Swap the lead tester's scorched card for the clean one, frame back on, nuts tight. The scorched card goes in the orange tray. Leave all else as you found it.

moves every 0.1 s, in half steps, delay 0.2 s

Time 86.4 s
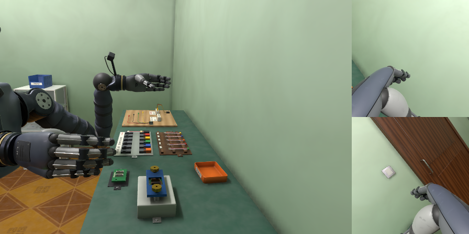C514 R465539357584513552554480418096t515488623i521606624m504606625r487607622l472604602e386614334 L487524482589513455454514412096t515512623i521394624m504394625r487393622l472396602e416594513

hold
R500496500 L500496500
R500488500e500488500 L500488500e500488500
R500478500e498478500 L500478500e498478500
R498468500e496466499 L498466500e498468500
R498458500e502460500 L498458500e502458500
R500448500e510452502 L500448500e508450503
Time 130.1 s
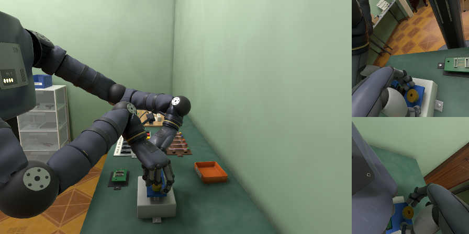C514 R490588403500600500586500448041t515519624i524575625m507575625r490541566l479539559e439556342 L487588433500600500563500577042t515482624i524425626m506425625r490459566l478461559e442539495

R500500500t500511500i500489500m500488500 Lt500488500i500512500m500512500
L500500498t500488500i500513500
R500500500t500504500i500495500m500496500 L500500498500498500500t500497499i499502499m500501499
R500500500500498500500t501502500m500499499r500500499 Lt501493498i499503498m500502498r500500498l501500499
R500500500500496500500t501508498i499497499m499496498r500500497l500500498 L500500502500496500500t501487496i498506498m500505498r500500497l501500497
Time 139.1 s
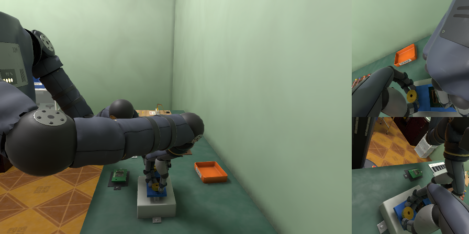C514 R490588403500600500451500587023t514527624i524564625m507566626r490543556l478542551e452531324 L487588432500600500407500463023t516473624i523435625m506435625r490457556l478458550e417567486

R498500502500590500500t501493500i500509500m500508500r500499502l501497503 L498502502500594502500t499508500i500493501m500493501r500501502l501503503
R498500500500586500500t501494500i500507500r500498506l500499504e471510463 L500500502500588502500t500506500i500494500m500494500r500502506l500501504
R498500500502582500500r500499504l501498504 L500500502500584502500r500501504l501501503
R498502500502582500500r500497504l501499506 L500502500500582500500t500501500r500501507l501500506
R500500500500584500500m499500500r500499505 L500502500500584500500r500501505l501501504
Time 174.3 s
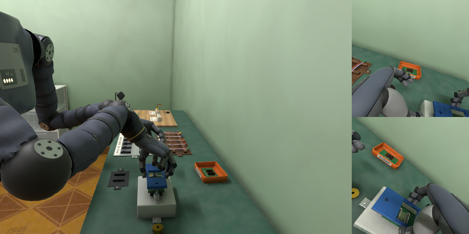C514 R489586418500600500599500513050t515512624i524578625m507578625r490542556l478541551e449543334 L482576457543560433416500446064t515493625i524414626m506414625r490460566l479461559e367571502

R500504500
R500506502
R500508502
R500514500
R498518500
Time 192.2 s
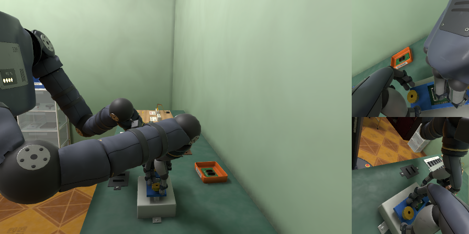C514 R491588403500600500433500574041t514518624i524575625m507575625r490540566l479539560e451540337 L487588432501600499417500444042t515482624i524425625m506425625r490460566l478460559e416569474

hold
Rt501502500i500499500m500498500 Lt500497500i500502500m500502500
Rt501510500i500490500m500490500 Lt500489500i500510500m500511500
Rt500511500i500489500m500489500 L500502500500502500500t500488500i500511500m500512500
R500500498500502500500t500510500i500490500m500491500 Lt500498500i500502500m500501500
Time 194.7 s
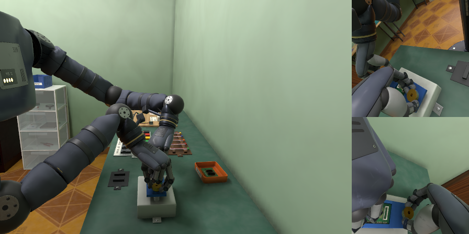C514 R490588403501600501590500456019t515529624i524564625m506564625r490542556l478542551e424568353 L487588433500600500556500583020t515470624i524435625m506436625r490458556l478459551e441540495

R498500500
R498500500500500500500 L498500500500500500500
hold
hold
hold
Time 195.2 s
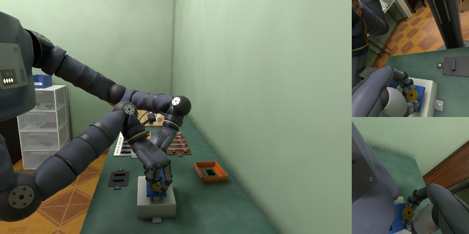C514 R490588403500600500585500447019t515529624i524563625m506564625r490543556l478542551e424568355 L487588433500600500565500576020t515470624i524435625m506436625r490458556l478459551e442540494

R498500500500496500500t501511497i499496499m500494498 L500500500500496500500t501488497i499505499m500505499
R500500500500486500500t500504499i500499499m500498499 L500500500500484500500t500496499i500502499m500502499
R500500500500450502500t500499500i500501500m500501500 L498500500500448498500t500501500i500499500m500499500
R500500500500410502500t500498500i500502500m500502500e502492407 L498500500502410498500t500502500i500498500m500498500
R498500498500392500500t499497500i500503500m500504500 L498500500500392500500t501503500i500496500m500497500
R498500498502390500500t499496500i500504500m500504500 L500500500498390500500t501504500i500495500m500496500
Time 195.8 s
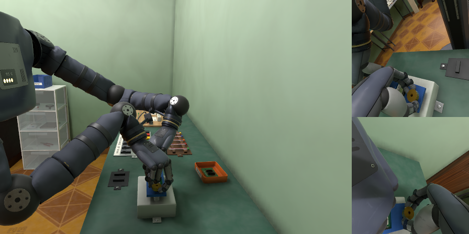C514 R490588403499600500596501471022t516528624i524564625m506565625r490543556l478542551e424568345 L487588433500600500543500591023t514472624i524435625m507435625r490458556l478459551e436543501

R500498498502392500500t499492500i500509500m500508500r500498504l501498502 L500500500498392500500t500508500i500492500m500491500r500500503l500500503e433532542
R500498500502394500500t500493500i500509500r500499504l500499503 L500498498498394498500t500507500r500501504l500501503e433550512
R500498500502394500500i500506500r500498507l501498506 L498498498500394498500m500495500r500502507l501502506
R502498498504394501500 L500498500500394500500l500501503e456554471
R502498498504394501500r500500504l500500503 L500498498500394500500r500500504l500500503
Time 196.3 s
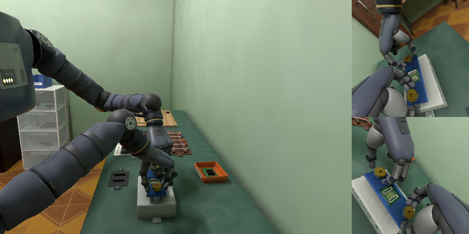C514 R490588403500600498576501565040t515520624i524575625m506574625r490541559l478540554e430557322 L486588433500600500446500584040t515480624i524426625m507425625r490459559l478459554e419554509

R502498498502394500500r500500502l500500502 L500500498500394500500r500500502l500500502
R502498500502394500500r500500502l500500502 L502500500502392498500r500500502
R502498502502392502500 L502500500502390498500r500500502
R502498502502390500500r500500501 L500500498502390500500l500500501e516526395
R502498502502390500500r500500501 L498500498502392502500
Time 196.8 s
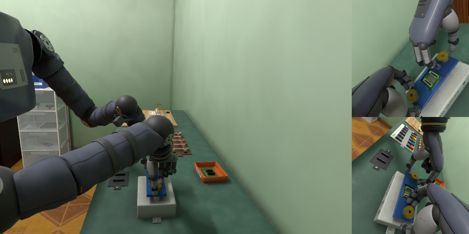C514 R490588402500600499487501599041t515518624i524576625m506575625r490540565l478539559e444545325 L486588433500600499400500500042t515481624i524425625m507424625r490460565l478460558e413567490

R502498500500422500500 L500498498502422500500
R500498500500466500500 L498500498502466500500l501501501
hold
hold
Rt500501500i500499500m500499500 Lt500499500i500501500m500501500
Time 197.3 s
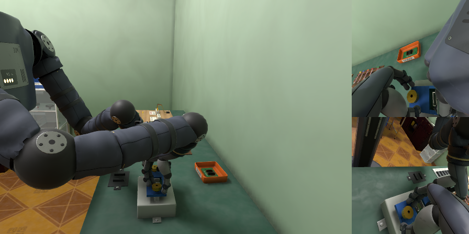C514 R491588403500600501428500569041t515518624i524576625m506575625r490540566l479540559e452539338 L487588433500600499421500439042t515481624i524425625m507424625r490459566l479461559e416570474

R502502502500502500500t500509500i500491500m500491500 Lt500490500i500509500m500510500
Rt500511500i500489500m500489500 Lt500488500i500511500m500512500
R500500500500502500500t500511500i500489500m500490500 L500500500500502500500t500492500i500508500m500508500
R500498500500504500500t500502500i500499500m500499500 L498500500500504500500t501496499i500502499m500502499r500500499l500500499e505496509
R500498500500514500500t501506498i499498499m500498499r500500498l500500499 L498500500500514500500t501490497i499503499m499504498r500500497l500500498
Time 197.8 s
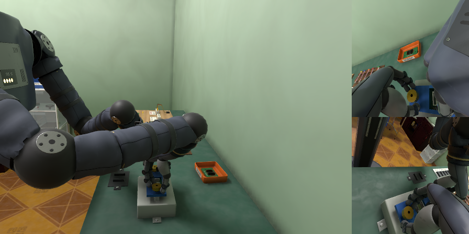C514 R491588403500600500429500570024t515527624i524567625m506566625r490540566l479540559e452540338 L486588433500600500421500439024t515472624i524434625m507434625r490459566l479461560e416569474

R500500500498550500500t502513496i499495498m500495497r500500497l501500497 L500500500500550500500t501485495i499507498m499507497l500500497
R498500498498588500500t502515495i499494498m500494497 L500498500500588500500t501486496r500500497l501500497
R496500497500606500500t502514496i499493498m500494498r500500497 L500498502500606500500t500486496m500507498r500500497
R496500499500610500500r500500497l500500498 L500498502500610500500l501499497e497460611
R496500501500608498500l500500498e441536450 L500498502498610500500t500486496i499506499r500500497
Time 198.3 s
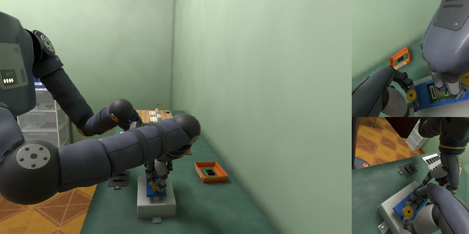C514 R491588403500600499468501595019t514530623i524565625m506564624r490540563l479540557e444545326 L486588432499600500402500481020t516470623i524436625m506435624r490460563l479461556e415567490

R498500502502606498500r500500497l500500498e436554482 L500498502498608500500l500500498
R498500502502606500500t504514497l500501498 L500498502498606500500t499486496r499500497l500500498
R498500502500606500500r500501497l500501498e451554527 L500500502498606500500
R498500502498606498500 L502500502498604502500
R497500504500608498500t504514496r500501498l500501498 L502500502498604502500i499506498r500499498l500499499e548466489
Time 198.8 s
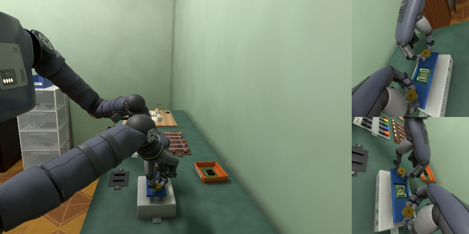C514 R491588402499600500562501578019t514530624i523565624m506564624r490540559l479540554e429558322 L486588433500600501432499573019t516470624i524436625m506435625r490460559l479461553e420552510

R499500504500608500500 L502500500498608500500
R499500504498610500500e495530596 L502500500498610500500
R501500504498612500500m499494498r499501499 L502500500498610502500
R501500504498610500500e507508610 L502498498500610502500t499486496r500498499l500499499
R500498502498578500500 L502498498500578500500
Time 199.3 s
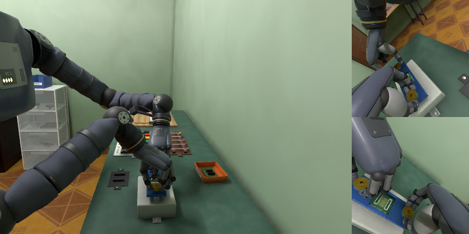C514 R490588403500600500599500489019t514530624i523565624m506564624r490541557l478541551e424568344 L486588433500600500524500597019t515470624i523436625m506435625r490459557l479459552e436543501

R500498502498534500500 L500498498500534500500
hold
Lt498487496
Rt504512496i499494499r500501499 Lt498492498i500503499m500504498
R502500502500498500500t502506498i500497499m500498499 L500498498500498500500t499496499i500501499m500502499
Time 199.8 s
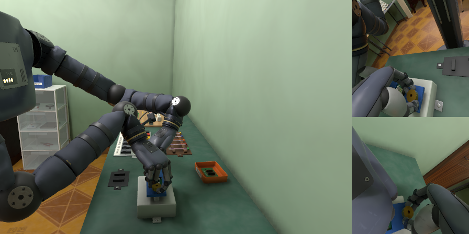C514 R490588403500600500585500447019t514530624i523565625m505563624r490542556l478541551e425568354 L487588433500600500565500576019t515470624i523436625m506435625r490457556l478458551e442540494

R502500502500492500500t500499500i500501500m500501500r500499500 L500500498500492500500t501500500i500499500m500499500
R502500502500460500500t500498500i500502500m500502500r500499500 L500500500500460500500t500501500i500498500m500498500
R502500500500420500500t500498500i500503500m500503500 L500500500500420500500t500502500i500497500m500497500
R500500498500396500500t500497500i500504500m500504500e503486393 L498500502500396500500t500503500i500496500m500496500
R498498498500390500500t500491500i500508500m500509500r500500503l500499502 L498500502500390500500t500509500i500492500m500492500r500501502l500501501
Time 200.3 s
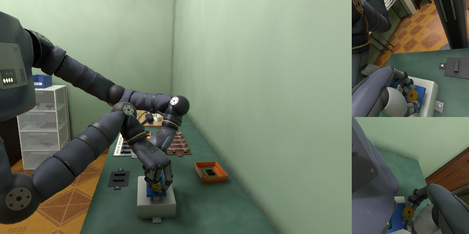C514 R491588403499600500594501466023t514527624i523567625m505565625r490542556l478541551e424568346 L487588433500600500547500588024t515472624i524434625m506433625r490457556l478458551e437543500

R498498498500392500500t501490500i500506500r500499503l501497503 L498500500500392500500r500502506l501502505
R500500498502394500500t501493501m501505501r500499507l501498505 L498500498500394500500r500501505l500501504e438542521
R500500498502394500500t501498501i500501501m501502501l500499503 L498500498500396500500r500501503l501501506e440554495
R500498498502394500500r500499504l500500502 L500500500500394500500r500500502
R502498498502394500500t500501500r500500502l500500502 L500500500500394500500r500500502l501501504
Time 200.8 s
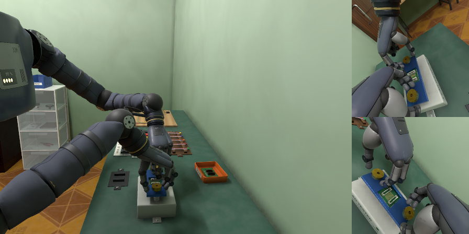C514 R490588403500600499579501561042t515517624i523574625m506574625r490540561l479539555e429558322 L486588433500600500451499587041t515481624i524426625m506425625r490459561l478460555e420553509

R505500497502396500500r500500502 L500502500500394500500r500500502l500500502
R504500499502394502500r500500502l501500502 L500502498500394500500r500500502
R502500500502392502500i500501500l501500502 L500502498502392500500r500500502
R500498500502390500500 L500502500502390500500e511536392
R500498500500388500500 L500502500502388502500r500500502e523520390
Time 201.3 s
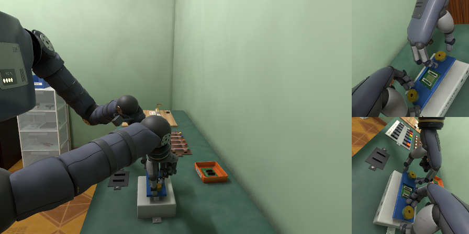C514 R491588403500600499493501600041t515518625i523575626m506575626r490540565l479539558e443546324 L486588432500600499400500507041t515481624i524426625m506425625r490459564l479461559e414566492

R502498502500410500500 L498500500504408503500r500501501
R502498502500454500500 L498500498504452503500
hold
hold
R498498500500500500500
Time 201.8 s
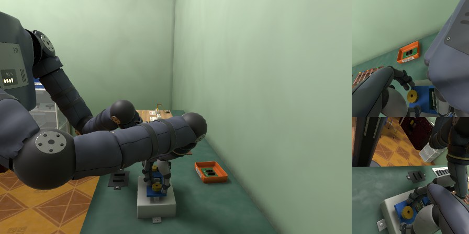C514 R491588403500600500428500570042t515518625i523575626m506575626r490540566l479539559e452539337 L487588433500600499421500439041t515481624i524426625m506425625r490460566l479461559e417569474

Rt500508500i500492500m500492500 Lt500493500i500506500m500507500
Rt500513500i500487500m500487500 Lt500488500i500511500m500511500
R500500500500502500500t500507500i500493500m500494500 L498500500500502500500t500489500i500511500m500511500
R500500500t501506499i500496499m500497499r500500499 Lt500497500i499500500m500501500
R500500500500504500500t501511497i499495498m500495498r500500497l500500498 L500500500500504500500t500493498i499501500m500502499r500499498l500500498
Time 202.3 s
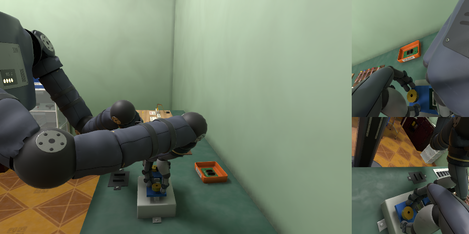C514 R491588403500600500428500570024t515527625i524566626m506566626r490540566l479539559e452539337 L486588432500600500421500439025t515474624i524433625m506433625r490460566l479461559e417569474

Rt501515496i499493498m500493497 L500500500500504500500t501487496i499505498m500505497r500500497
R498500500500524500500t501511497i499495499m500495498r500500497l501500497 L500500502500524500500t501485495m500507497l501500497
R498500500500568500500t501511497i500494499m500494498r500500497l501501497 L500500502500566500500t501484495i499507498m500508497r500500497e491490573
R500500500500600500500t501512497 L500498502500598500500t501485496m500507498r500500497l501499498
R500500500500608500500t502513496i499494498m499493498r500500497l500500498 L500498502500610500500l501499498
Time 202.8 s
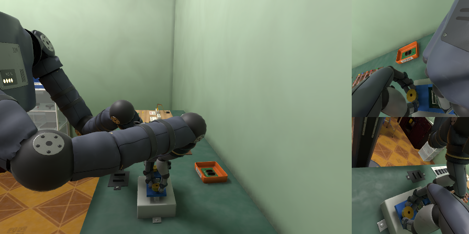C514 R491588403500600500440500580020t515529624i523564625m507565625r490540563l479539557e448542331 L486588432499600500412500452020t516471624i523435625m506435624r490460563l479461557e416568482

R500500500500608500500t502515496i499494498m499492497r500500497l500500498 L500500500498612500500r500500497l500500498
R498500502500606500500t503516495i499493498l500500498e440546466 L500500500498608500500l500500498
R500500502500606500500i499493498r500501498l500501498e438558494 L500500500498606500500
R500500502502606500500r500501498l500501498 L500500500498606500500r499499498l500499498
R500500502500606500500 L500500500498606500500
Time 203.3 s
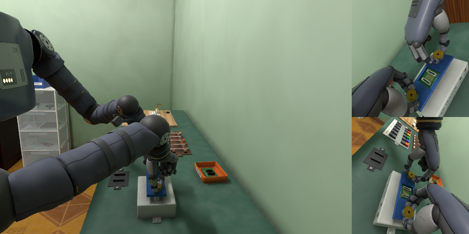C514 R490588403500600499535501594019t515530624i524564625m506565625r490540558l479540553e433553320 L486588433500600501412499548020t516470624i523435625m506435624r491460559l479460553e417557507

R500500502500606500500 L500500500498604502500
R500500502500606500500r499502499l500501499 L500500500498606502500t500485495r500499499l500499499
R500500500498608500500 L500500498498608500500
R500500500498610502500e496528603 L500500498498610500500
R500500502498612502500 L500500498500610500500r500499499
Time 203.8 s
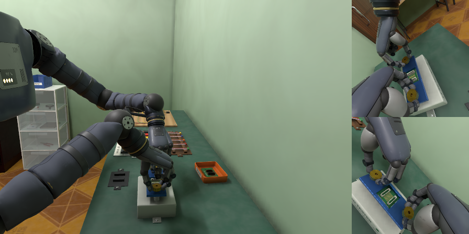C514 R490588403500600501597500522019t515530624i524564625m506565625r490542556l478541551e424566335 L487588433500600501492499600020t516470624i523435625m506436624r490459557l478459552e430545507

R500500502498602502500 L498498498500600500500t499488497i500506499m500505499
R500500502498562502500 L498498498500562502500t499486496m500505498r500499499
Lt500485496i499507499m500506498
Lt500483495i499508498m500507497
Lm500507498
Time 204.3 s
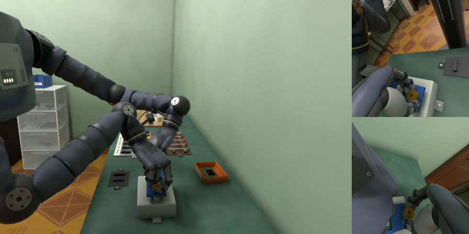C514 R490588403500600501585500447019t514529624i524563625m506564625r490542556l478542551e424568355 L487588433499600500565501576020t515471624i524435625m506436625r490458556l478458551e443539494

Rt502512497i499496499m500495498 Lt500488497i500505499m500505499
R498500500498496500500t501503500i500499500m500498500 L498500500500496498500t500496500i500501500m500501500
R498500500500482500500t500499500i500501500m500501500e506498477 L498500500500482498500t500501500i500499500m500499500
R500500500500444500500t500498500i500502500m500502500 L498500500500444500500t500502500i499497500m500497500
R500500500500408500500t500497500i500503500m500503500 L500502500500408500500t500503500i499496500m500496500
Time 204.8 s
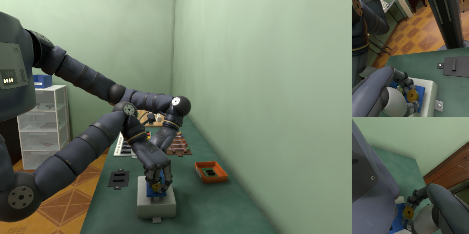C514 R490588403500600500587500451022t515528624i524565625m506565625r490542556l478542551e425568353 L487588433500600500560500580022t515473625i524435625m506435625r490457556l478458551e441540495

R498500498500392500500t499496500i500505500m500505500 L498500502500392500500t501503500i500495500m500495500r500500501
R498500498500390500500t500492500i500509500m500508500r500498503l500499501e511466392 L498498502500390498500t500507500i500492500m500492500r500503503l500500503
R498500498500392500500t500493500r500498506l501498505 L498500500500392498500r500502506l500501504e435530540
R500500498502394502500l500498504 L500500498498394500500r500501504l501503504e436548510
R500500498502394502500r500500503l501498504 L500500498498394500500t500502500r500500503l501502504
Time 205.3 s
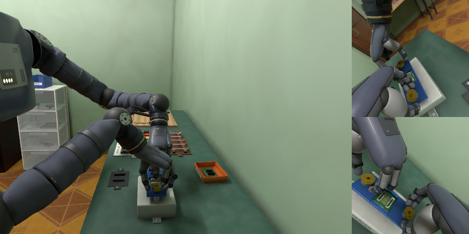C514 R490588403501600499591500542038t515520624i524573625m506573625r490541559l478540552e427562327 L486588433500600501471499596038t515479624i523426625m506427625r490460559l478459554e425548510

R502498498502394500500m500501500r500500502l501499503 L500500500500394498500m500499500r500500502l500500503e458554471
R502498498502394500500r500500502 L500500500500394498500r500500502l500500503
R502498498502394502500r500500502e546464515 L500500498500394500500r500500502
R502498498502394502500r500500502l500500502 L502498498502392500500r500500502
R502500502502392502500r500500502 L500500498502390500500r500500502l500500501
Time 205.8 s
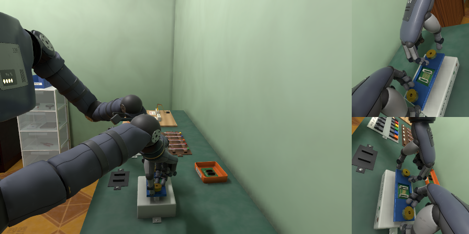C514 R490588402500600498515501599041t515518624i524575625m506575625r490540564l479539557e438548320 L486588433500600499404500529041t515481624i523425625m506425625r490460563l479461559e414562501

R502500502502390500500r500500502 L500502500502390500500r500500502e513528393
R500498502502392500500 L500500500502392500500e524512397
R500498500500426500500 L498498500502426500500
R500498500500470500500 L496500497502470502500
hold
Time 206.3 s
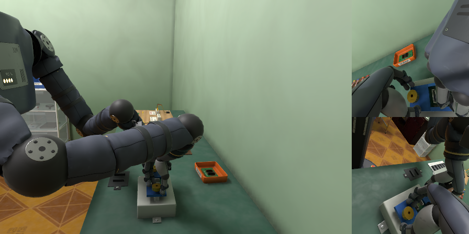C514 R491588403500600500430500572042t515518624i524575625m506575625r490540566l479538559e452540337 L487588433501600499419500441041t515481624i523425625m506425625r490460566l478461560e417569476

L498500498502500500500
hold
Rt500503500i500498500m500498500 L500500500t500497500i501502500m500503500
Rt500511500i500490500m500489500 Lt500489500i501511500m500511500
R502500500t500512500i500488500m500488500 L502500500t500488500i500512500m500512500
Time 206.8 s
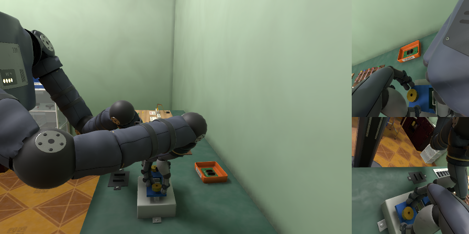C514 R491588403500600500429500570041t515519624i524574625m506575625r490540566l479538559e452539337 L486588432500600500421500439040t515481624i523425625m506425625r490460566l478461560e417569475

R500500500500502500500t500502500i500499500m500499500 L502500500500502500500t500497499i499502499m500502499
R500500500t501506498i499498499m500498499r500500499l500501500 Lt501492498i499504499m500503499r500500498l501500498
R500500500500504500500t501512497i499495499m500495498r500500497l501501498 L498500500500504500500t501485496i499506498m500506498r500500497
R500500500500508500500t502518495i499490498m500490497 L498500500500508500500t501483495i499508498m500508497l501500497
R498500500500540500500r500500497l501501497 L500500502500542500500i499508498r500500497
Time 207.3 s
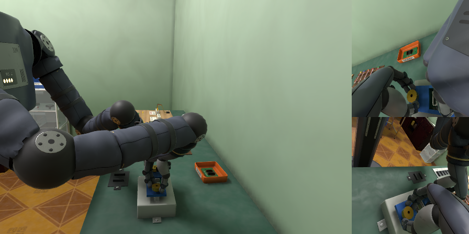C514 R491588403500600500430500571022t515529624i523566625m506566625r490540565l479539559e452539337 L486588432500600500420500440021t515471624i523435625m506434625r490460564l479461558e417569475

R498502500500582500500r500500497 L500500502500582500500m499507497r500500497l500500498e490486588
R498500500500604500500l500500498 L500498502500604500500r500500497l500500498
R498500500500610500500r500500497l500500498 L500500502500610500500t501485496r500500497l500500498
R500502500500610500500l500500498 L500500502500610500500
R498502502500608500500e439548476 L500498502498608500500r500499497l500499498
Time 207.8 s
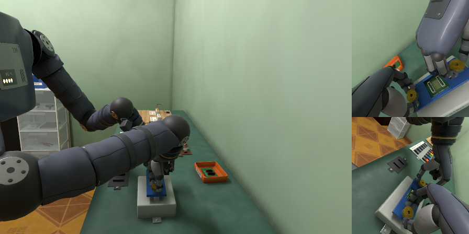C514 R491588403500600499494501600019t514530624i524565625m506564624r490540561l479540555e441547322 L486588432500600501400500508020t516470624i523435625m505435624r491460560l479461555e415564496

R498502502500606498500t504516495r500501497l500501498e439558503 L502500502498606500500
R500500502500604498500 L502500500498606502500
R500500502500604500500 L502500500498606502500m501507498r499499499l500499498
R500502502500606500500i498492498r500501499l500501498 L502500500498604500500
R500500502500608500500 L502500500498604500500
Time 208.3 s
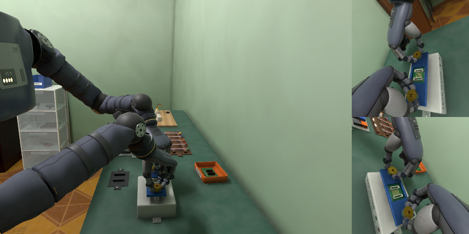C514 R490588403500600500580500560019t514530624i524565625m507564624r490541557l478541552e428559323 L486588433500600501453499588019t516470624i523436625m505435624r490459557l479459552e423549511

R500500502498610500500 L502500500498608500500t499485495r500499499l500499499
R502502502498610500500t505516495r500501499e500524605 L502500500500612500500
R502502502498610500500 L500500500500612500500
R500500502498586500500 L500500498500586502500e558464442
R500500502498544502500 L500498498500542502500
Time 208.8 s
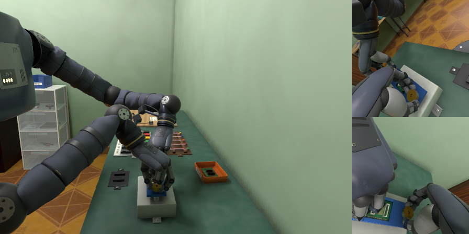C514 R490588403500600501593500464019t514530624i523565625m506564624r490542556l478542550e424568348 L487588433501600500550500587020t515470624i524436625m506435625r490458556l478458551e439541499

Rm499495498
hold
hold
R500500502498496500500t502508498i500496499m500498499 L500500500500496500500t500492498i499504499m500503499
R500500502498484500500t500499500i500499500m501500500 L500500500500486500500t499500500i500501500m500501500
